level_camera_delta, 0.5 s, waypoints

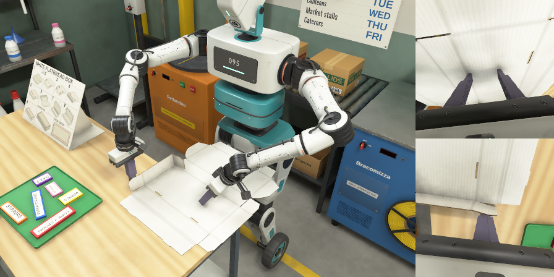R -300 934 1000, 0 100 1, -69 1 -73, 0. L -8 945 927, -38 86 34, -67 0 -74, 66. Base. Camera 1784, -1 59 80, 100 2 0

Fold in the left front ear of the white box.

R549499469500500501501 L503517502500501498501 B500500500
